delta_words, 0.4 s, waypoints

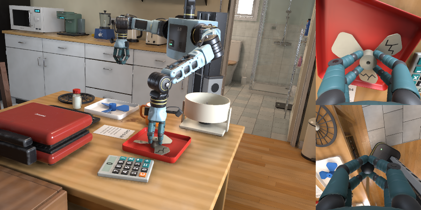R -197 294 1709, 0 100 0, 59 -1 81, 0, tips 20 -6 130, 19 6 131, -19 4 129, -19 -8 129. L 22 460 1017, 0 100 0, -12 0 -99, 20, tips 19 17 131, 19 -18 131, -19 -18 131, -19 18 131. Base. Camera 498, 2 30 95, 100 -6 0

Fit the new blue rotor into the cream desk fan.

R right 0 open 1t499507497i500487494m500492497r500509497 L left 41 up 32 away 29 open 50t500526500i500475500m500475500r500524500 B500500500
